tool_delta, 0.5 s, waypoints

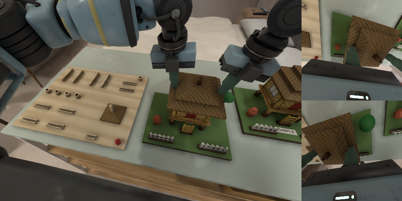R 217 286 272, -17 98 3, 96 17 -21, 0. L 76 291 307, 18 98 -1, 97 -17 -20, 0. Base. Head 12 51. Camera 461, 0 78 63, 100 0 0

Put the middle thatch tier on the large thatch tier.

R500514498502500499501 L499487497498500500501 B500500500
